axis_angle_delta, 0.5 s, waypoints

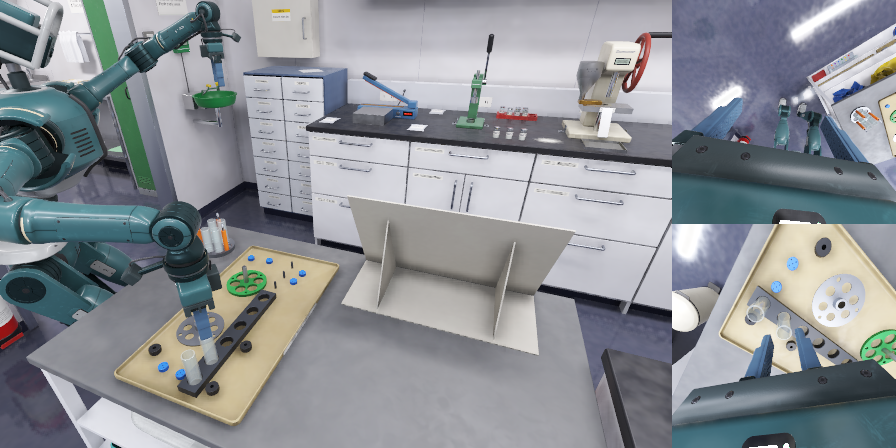R 346 -647 107, 0 0 -100, -10 99 0, 31. L 531 233 405, 0 0 -100, 0 -100 0, 110. Base. Camera 388 -1202 592, 33 81 -49, 92 -38 -2

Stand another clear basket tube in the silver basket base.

right position: 0.0 0.0 -3.3; rotation: 0.63 -0.77 0.11 0.1
left position: 0.0 0.0 0.0
base: 0.0 0.0 0.0
